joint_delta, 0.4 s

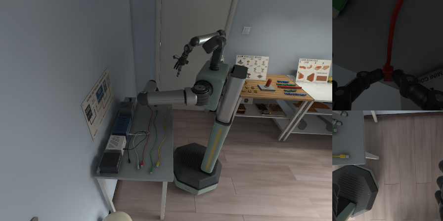R joints -9 118 33 141 -64 21 -133, 412 -276 309, 30 13 -95, 43 -91 0, 126, tips 0 -75 145, 23 74 147, 0 74 147, -23 74 147. L joints 82 27 -99 104 -60 -29 40, 568 30 58, 40 -20 -90, 48 87 2, 8, tips 0 14 144, 23 -77 146, 0 -12 146, -23 -77 145. Torso joints 680. Base. Camera -70 1124 1016, 29 -72 -63, -91 -41 5

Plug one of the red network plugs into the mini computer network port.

L493439518450403453713492t500484493i500500500m500524488r500500500 B500500500
